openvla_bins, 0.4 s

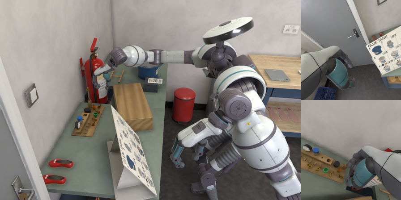R -317 -90 1564, -3 83 56, -98 -14 15, 38, tips 21 28 154, 33 87 155, 9 88 155. L 130 201 822, -3 83 56, 95 -16 28, 40, tips 21 -27 153, 30 -88 155, 6 -88 154. Base. Camera 1006, 3 -83 -56

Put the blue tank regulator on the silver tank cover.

87 174 84 128 119 121 81 128 128 128 128 128 128 128 128 128 128 128 128 128 128 128 87 128 128 128 128 128 128 128 128 128 128 128 128
